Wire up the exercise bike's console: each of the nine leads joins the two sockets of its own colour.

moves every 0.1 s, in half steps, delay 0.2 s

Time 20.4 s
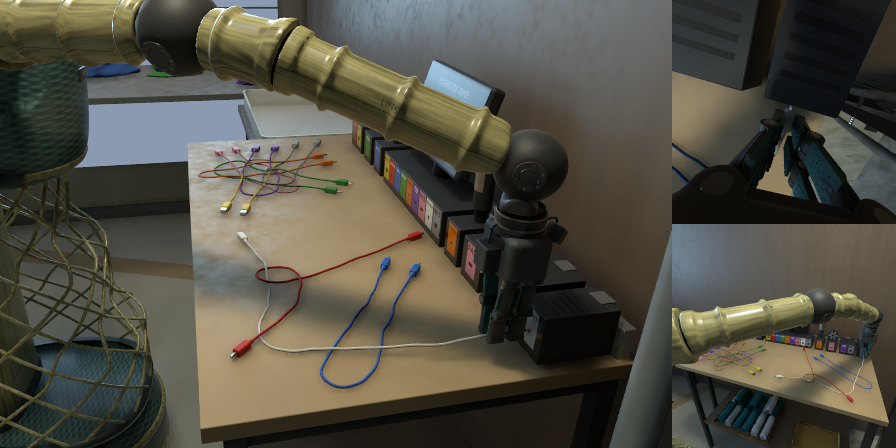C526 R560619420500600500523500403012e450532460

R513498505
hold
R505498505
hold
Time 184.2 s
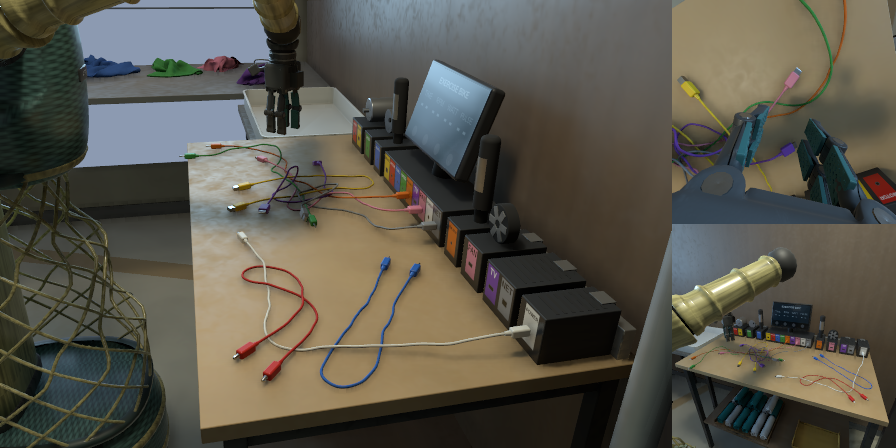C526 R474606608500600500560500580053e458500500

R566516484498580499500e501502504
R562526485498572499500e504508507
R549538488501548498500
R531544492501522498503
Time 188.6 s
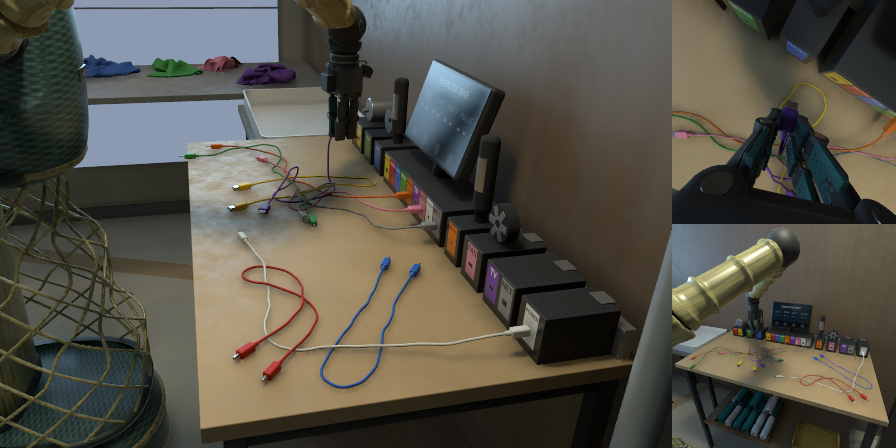C526 R508605582500600500535500406019e453490495

R507574489501502498500e518538509
R501550496e511526505
R501530498500500500511
hold
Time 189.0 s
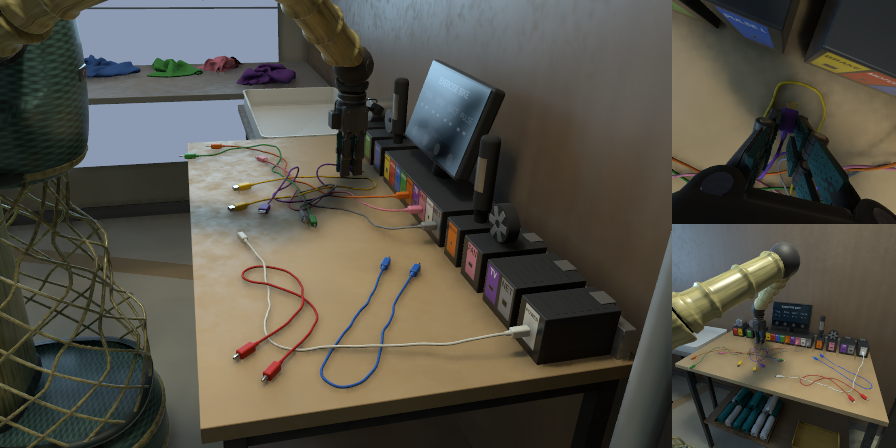C526 R510624579500600500528500404019e457499497

R500502500
hold
hold
hold
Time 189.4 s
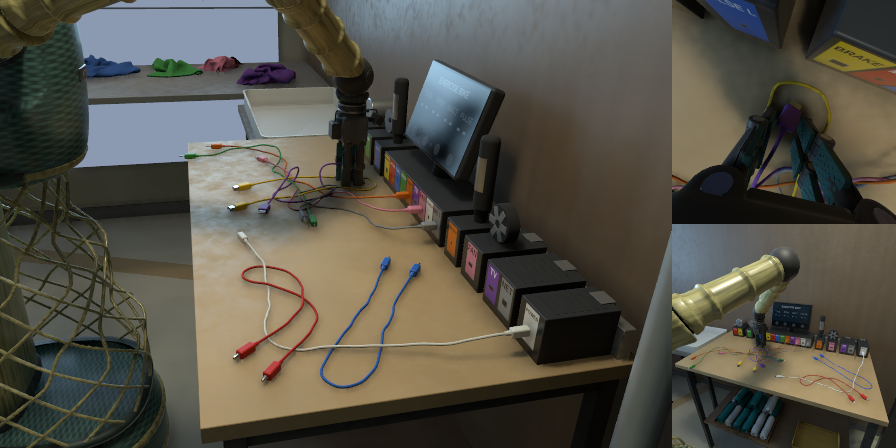C526 R511626579500600500528500404030e458500497

hold
hold
R500484500
R498464499
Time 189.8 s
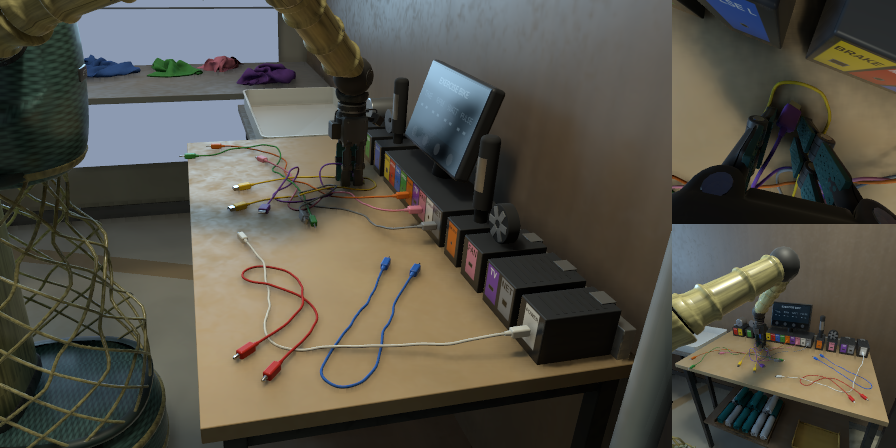C526 R511626579500600500528500404030e458500497

R494442500501492498500
R488434499501478498503e481470477
R474452497500454500500e486486467
R462476494499432502504e489500462
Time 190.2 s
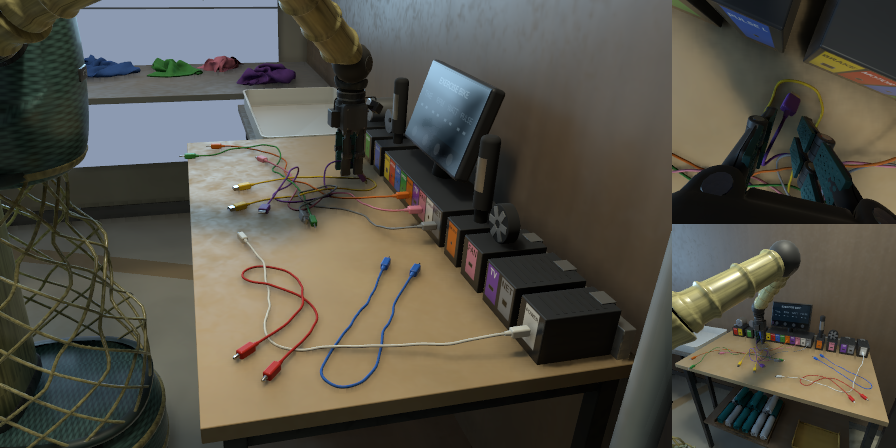C526 R509614578501600500539500408033e454494494

R456492493499418502500e491508463
R454496492500414500503e491510463
R452494494500414500500e493510465
R452494494499416502500e492510467
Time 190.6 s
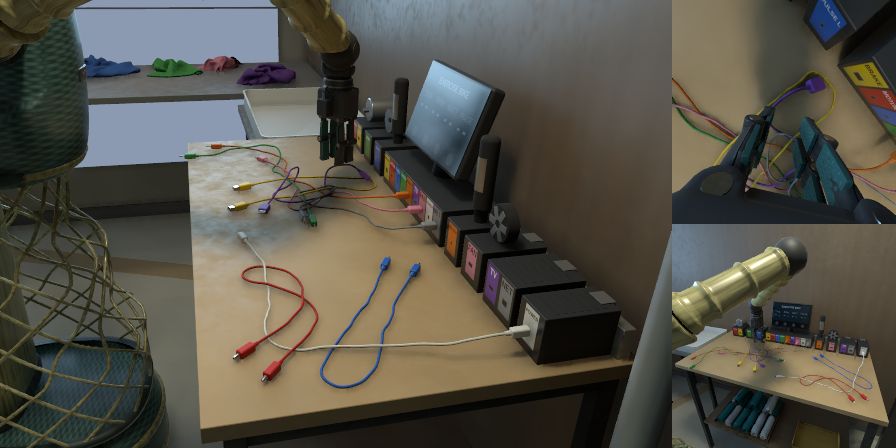C526 R500612577501600500580500440038e452494486

R454496492499416502500e492510469
R454498492500414500505e492510469
R452494494500414500500e492510469
R452494494499414502500e492510469
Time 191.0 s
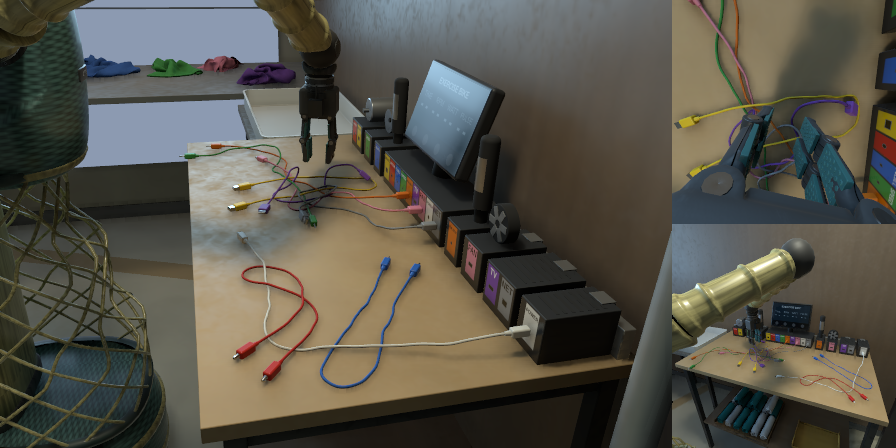C526 R490611576501600500600499500043e450496479

R453496492499414502500e491510471
R454496492499414502505e491506473
R454496492500414500500e491508477
R452494494500414500500e491508477
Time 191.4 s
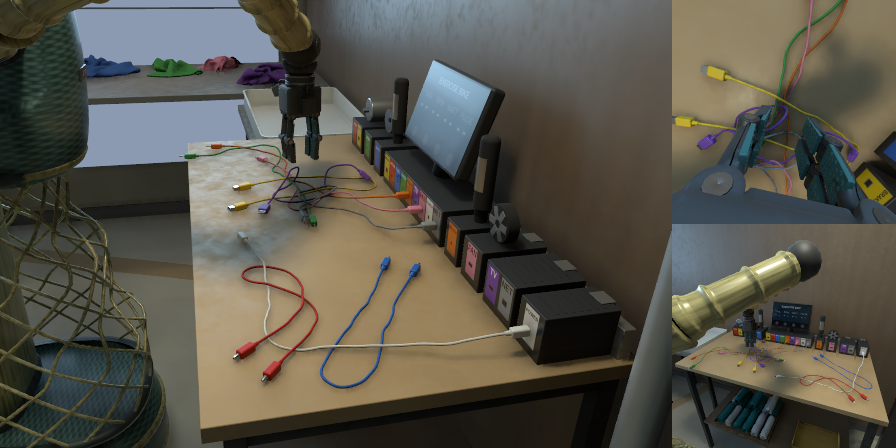C526 R480611574500600500580500560048e448498473

R452494494499416502500e491508477
R454496494499416502505e491506477
R454496494500414500500e491506479
R453496492500414500500e491506479
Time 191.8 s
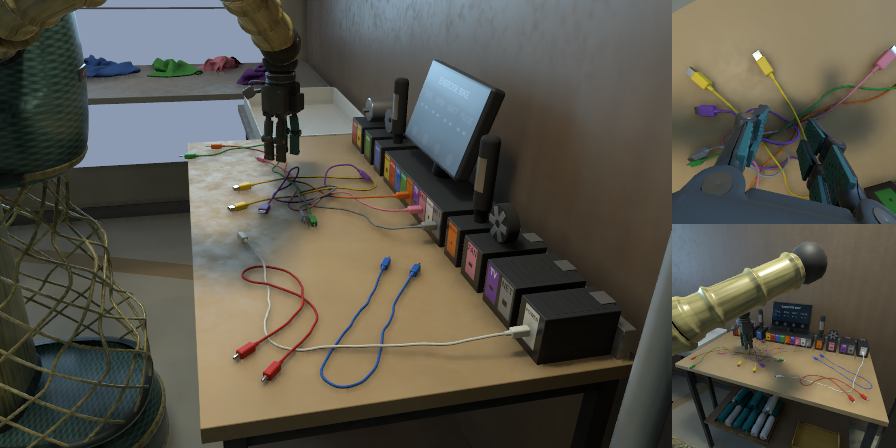C526 R470610572500600500528500596053e446500468

R451502491499416502500e494510484
R450512493499422502503e497512487
R458526495499446502500e503516497
R470534496500470500500e506518500
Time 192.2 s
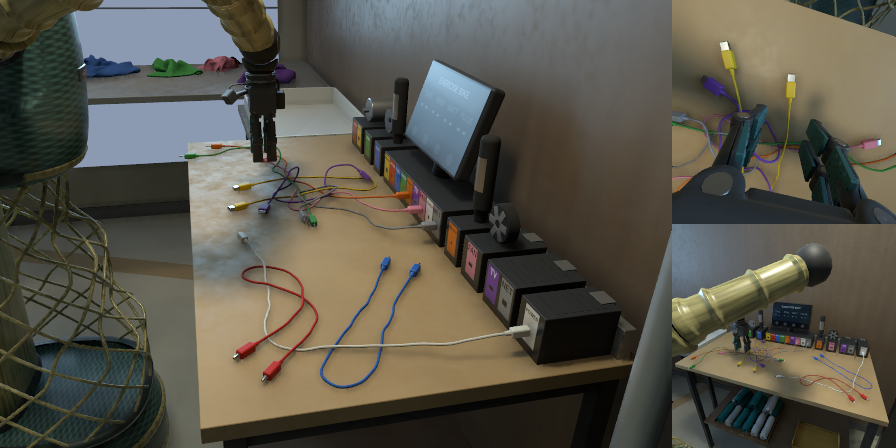C526 R459610571500600500466500594056e445501464

R484528498500488500500
R494514498
hold
R498500501
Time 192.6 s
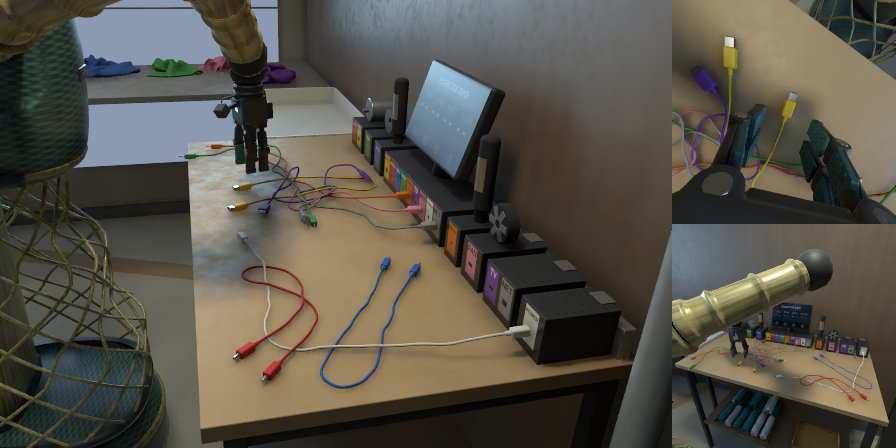C526 R455616570500600500453500589056e446504464

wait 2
R500500500
hold
R500502500500500500472
R498512499501502496500
R496524499504504493470
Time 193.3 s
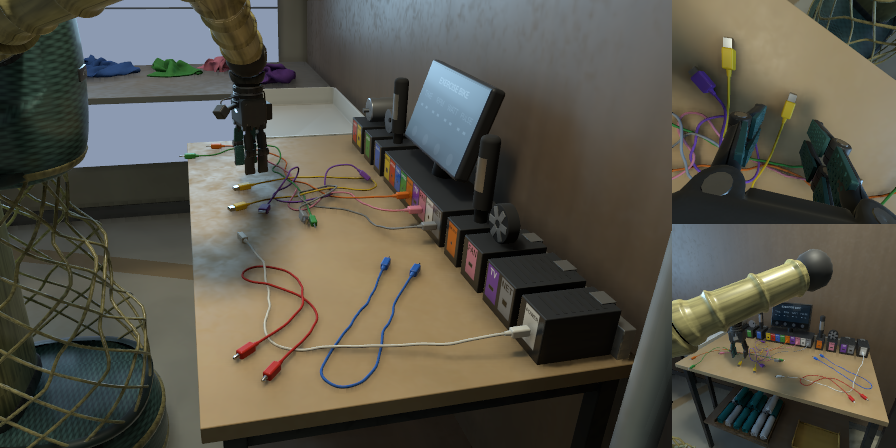C526 R455616570500600500454500589056e446504464

R494538498504504493500
R496546499504504493500e510530501
R498538501
R500524500
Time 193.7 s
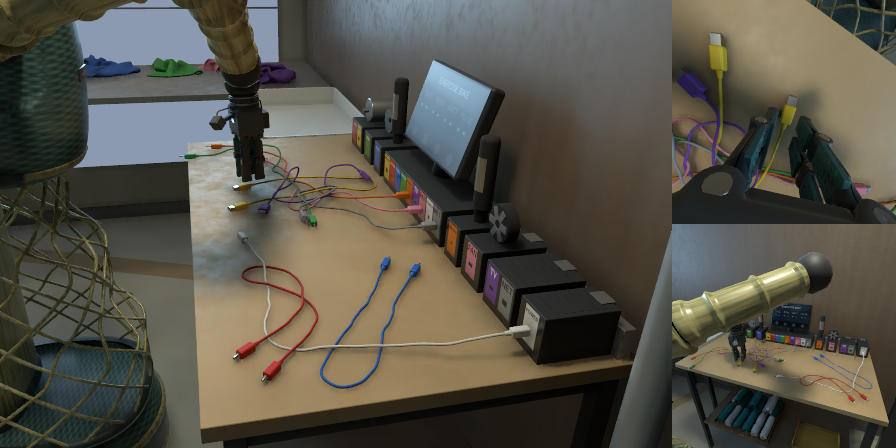C526 R454624570505600502456500590026e447508464

R500510500
hold
hold
R500500500501500498474
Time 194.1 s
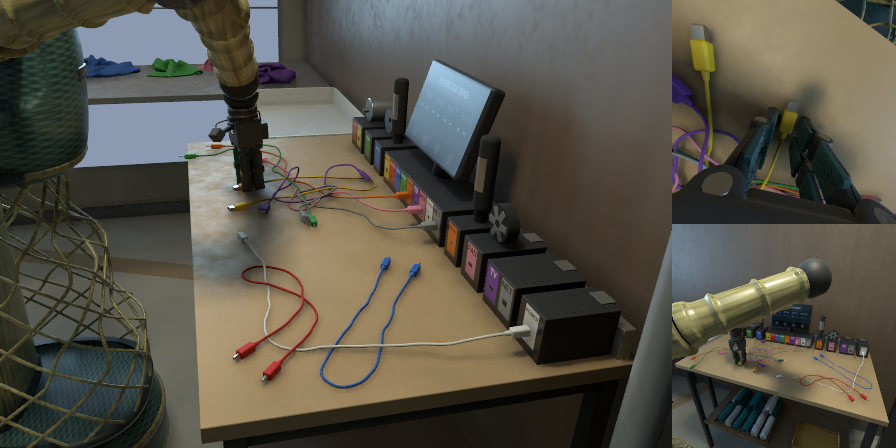C526 R454627570506600503457500590026e448510464

hold
R499498502500500500500
R499498502
hold
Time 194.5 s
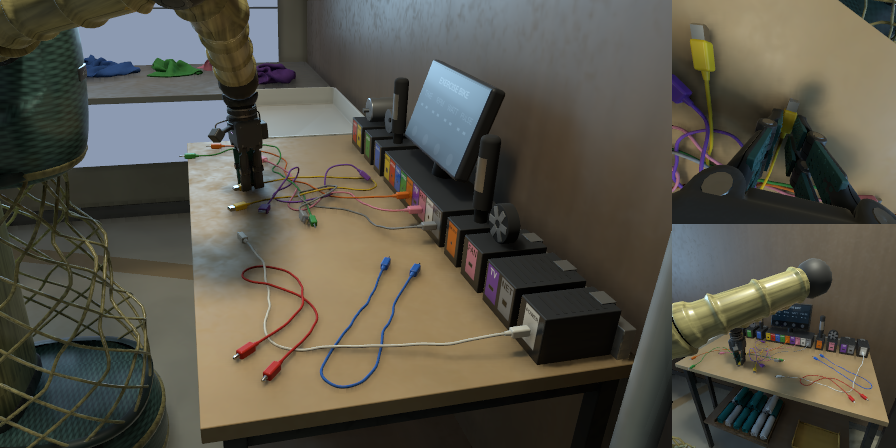C526 R454627570506600503457500590015e448510464

hold
R500484500499500502500
R500462500
R499430502497502505500e482464489
R500406506496508507500e479456494
